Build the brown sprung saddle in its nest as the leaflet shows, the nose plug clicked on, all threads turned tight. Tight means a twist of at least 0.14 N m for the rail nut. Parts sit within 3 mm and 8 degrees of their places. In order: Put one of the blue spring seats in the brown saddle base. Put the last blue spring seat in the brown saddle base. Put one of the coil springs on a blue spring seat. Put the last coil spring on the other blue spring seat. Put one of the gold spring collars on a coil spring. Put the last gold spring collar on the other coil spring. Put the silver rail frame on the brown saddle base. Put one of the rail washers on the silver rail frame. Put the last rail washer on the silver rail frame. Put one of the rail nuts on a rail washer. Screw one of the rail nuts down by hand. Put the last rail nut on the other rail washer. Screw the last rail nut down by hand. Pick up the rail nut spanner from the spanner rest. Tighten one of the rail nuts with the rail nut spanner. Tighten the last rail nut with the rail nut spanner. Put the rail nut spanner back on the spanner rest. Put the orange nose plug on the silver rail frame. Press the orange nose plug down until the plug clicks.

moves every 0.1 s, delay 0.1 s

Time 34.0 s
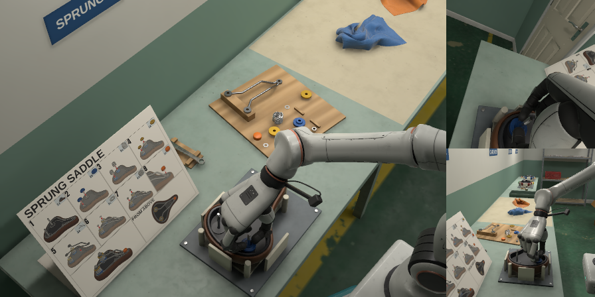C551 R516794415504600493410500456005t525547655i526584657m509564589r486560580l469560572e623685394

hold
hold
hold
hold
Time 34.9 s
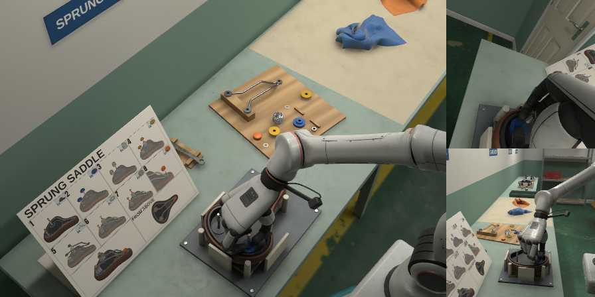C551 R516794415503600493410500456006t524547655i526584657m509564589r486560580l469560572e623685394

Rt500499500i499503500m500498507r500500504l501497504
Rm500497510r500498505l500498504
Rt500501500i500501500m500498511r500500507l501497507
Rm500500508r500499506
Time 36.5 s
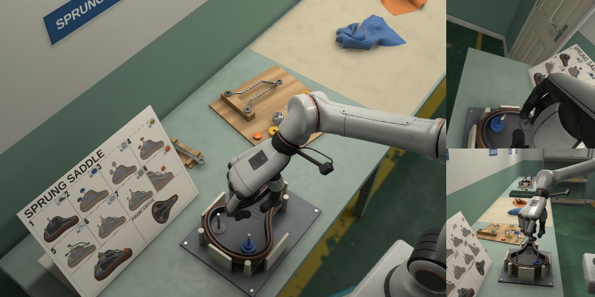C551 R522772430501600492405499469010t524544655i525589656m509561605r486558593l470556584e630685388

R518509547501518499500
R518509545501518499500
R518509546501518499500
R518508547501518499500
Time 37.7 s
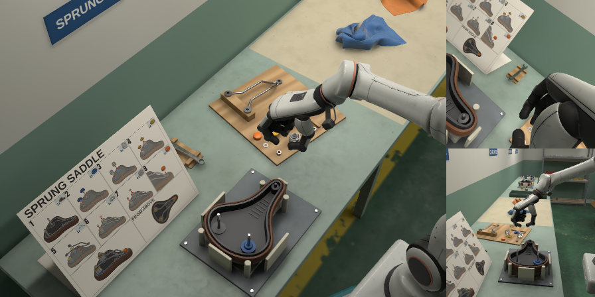C551 R544782487496600491411500545010t524544655i525589656m509561605r486558593l470556584e623685395

R518509545502519499500
R518508546502518499500
R518508546501517499500
R518508548501516500500
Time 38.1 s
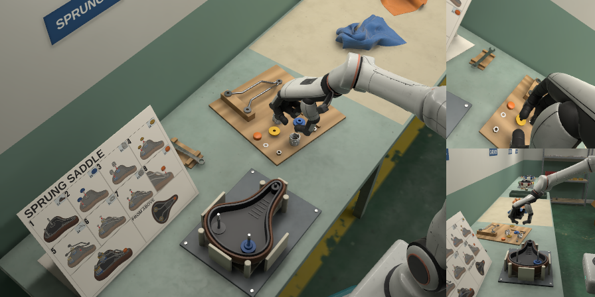C551 R553786509494600493429501570010t524544655i525589656m509561605r486558593l470556584e619686405

R517510546502513500500
R516513543502508499500
R513515532
R508516519
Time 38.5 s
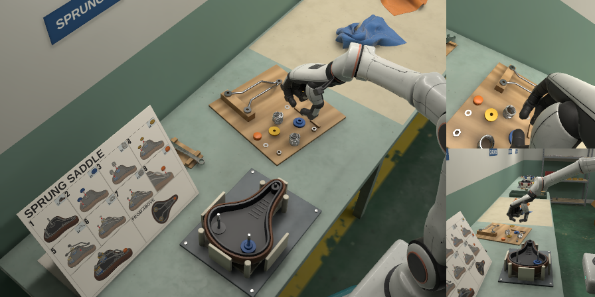C551 R560790528493600494440501580010t524544655i525589656m509561605r486558593l470556584e616689418

R504513508502501500500
hold
hold
hold
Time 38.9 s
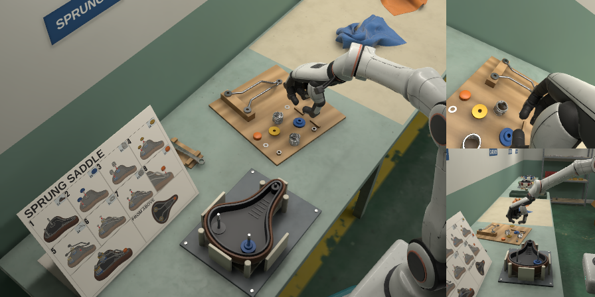C551 R561795532493600495441500581010t524544655i525589656m509561605r486558593l470556584e616690420

hold
hold
R500500498
hold
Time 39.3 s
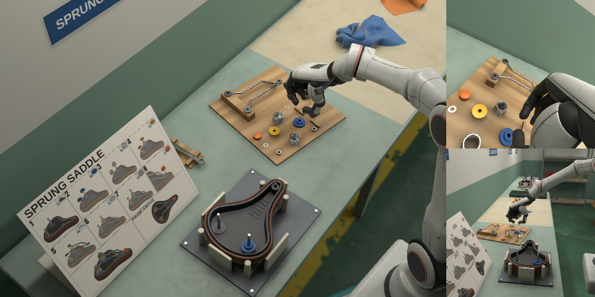C551 R561795532493600495441500581010t524544655i525589656m509561605r486558593l470556584e616690420

R500499499
hold
hold
R501505499
R501511499
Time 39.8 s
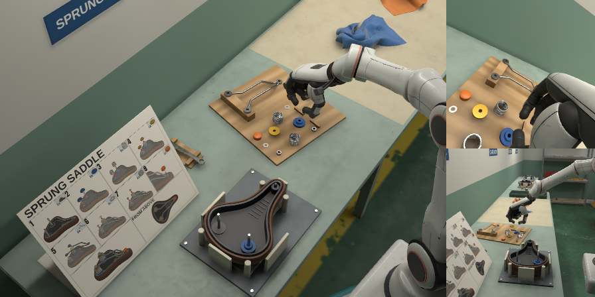C551 R561795532493600496441500581010t524544655i525589656m509561605r486558593l470556584e616690420

R501518500
R501522500
R501523499
R500520499
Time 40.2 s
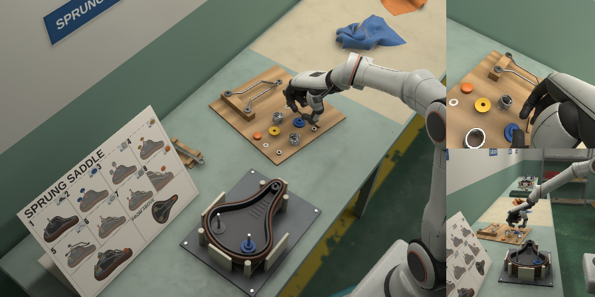C551 R561805532494600495441500581010t524544655i525589656m509561605r486558593l470556584e615691424

R500515500
R500510499
hold
R501500499
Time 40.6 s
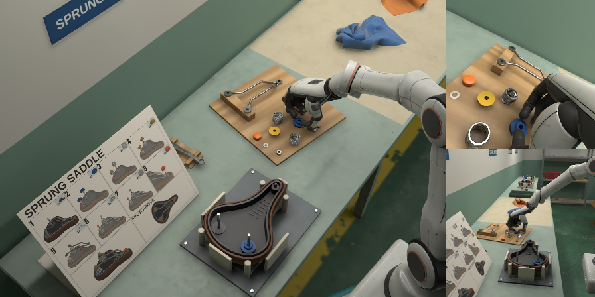C551 R561810532494600495441500581010t524544655i525589656m509561605r486558593l470556584e614692426

hold
hold
Rt500503500i500498500
Rt500505500i500495500
hold
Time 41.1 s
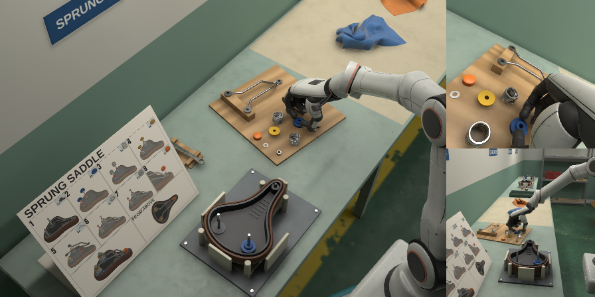C551 R561810532494600495441500581009t524545655i525589656m509561605r486558593l470556584e614692426

Rt500503500i500495500
Rt500499499i500499499
R500499499t500501498i500497498m500500498r500500498l500500499
Rt501503498i501496498m500499495r500500496l501500496
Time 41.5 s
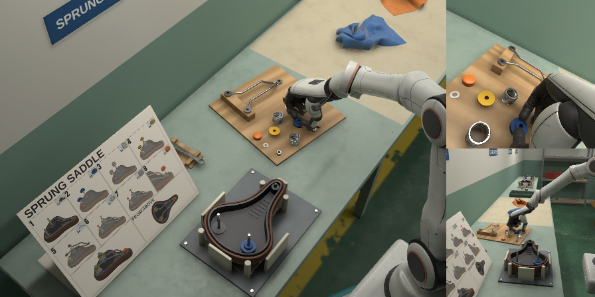C551 R561810532494600495441500581004t524547654i525585656m509561605r486558593l470556584e614692426

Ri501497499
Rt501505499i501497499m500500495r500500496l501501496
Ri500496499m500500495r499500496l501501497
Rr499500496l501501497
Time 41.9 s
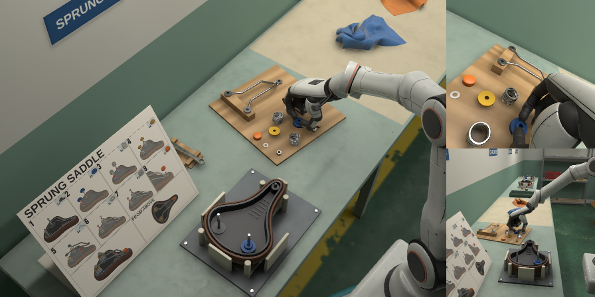C551 R561810532494600495441500581004t525548655i526584656m509561598r486557588l470557579e614692426

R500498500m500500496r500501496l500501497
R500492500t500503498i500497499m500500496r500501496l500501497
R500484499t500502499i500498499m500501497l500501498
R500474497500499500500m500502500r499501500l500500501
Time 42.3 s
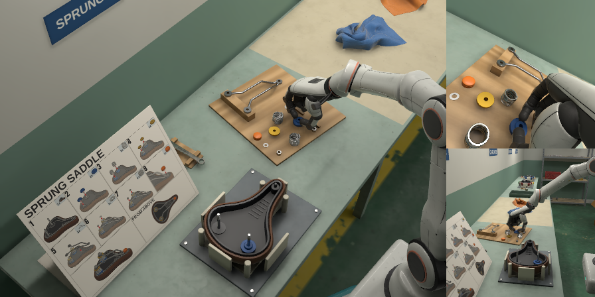C551 R561806532493600496441500581004t524547655i525584657m509561593r486558583l470558575e615691424

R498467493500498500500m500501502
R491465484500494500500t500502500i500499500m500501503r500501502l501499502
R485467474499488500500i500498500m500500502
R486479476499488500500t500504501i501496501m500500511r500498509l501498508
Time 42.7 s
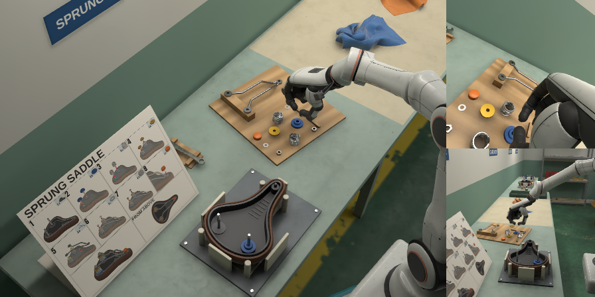C551 R557792525494600495433499575001t525550654i526582656m509562595r486559585l470558577e616688416

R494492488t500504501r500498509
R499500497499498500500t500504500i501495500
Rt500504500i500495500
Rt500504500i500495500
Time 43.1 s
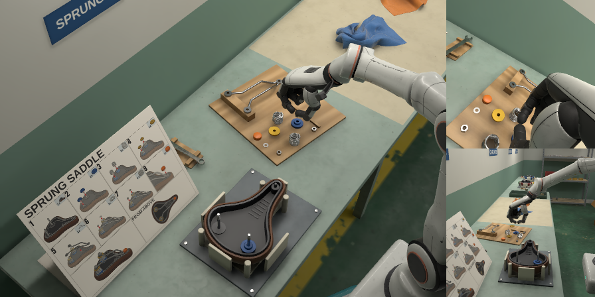C551 R556790522495600495429500571000t525555655i527576657m509562606r486557594l470556585e617688415

R501499499500500500500t499499500i499503500
R502499504500503500500t500492500i499509499
R505499510500507500500t500488501i499513499
R508500515500511500500t500491500i499509500
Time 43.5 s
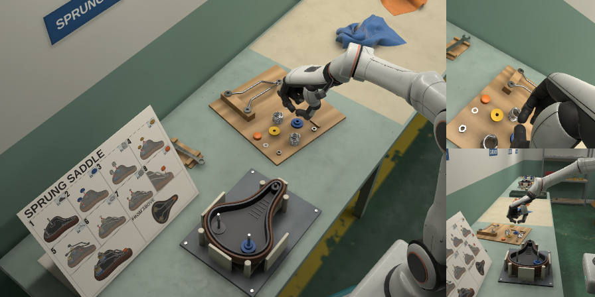C551 R556790524494600494432500573000t524551655i526582656m509562606r486557594l470556585e617688415

R509502518500514500500
R507507514501510500500t500499499
R504512508501504500500
R502510503
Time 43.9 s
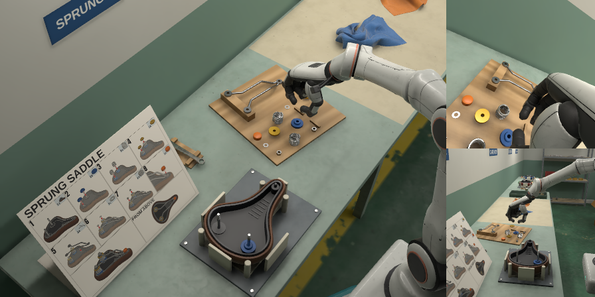C551 R559793531493600495444500583009t524545655i525588656m509562606r486557594l470556585e616689418

R501504501
hold
hold
R501504499
